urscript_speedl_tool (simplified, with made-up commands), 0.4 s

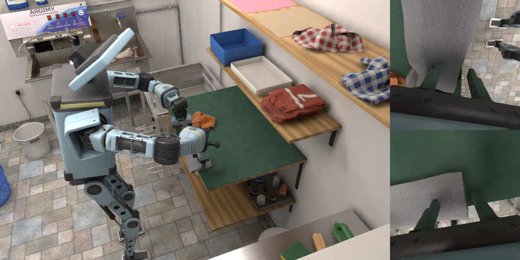R -29 1187 1161, -1 100 7, 30 7 -95, 64. L -128 1186 1403, 4 100 0, -100 4 -9, 51. Base. Camera 2092, -3 64 77, 100 5 0

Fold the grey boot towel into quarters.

right: speedl(in_tool([0.001, -0.010, 0.015, 0.04, -0.01, 0.00]), a=5)
right: rq_move(133)
left: speedl(in_tool([0.000, -0.009, 0.011, 0.00, 0.00, 0.00]), a=5)
left: rq_move(163)
set_base([0.000, 0.000, 0.000])
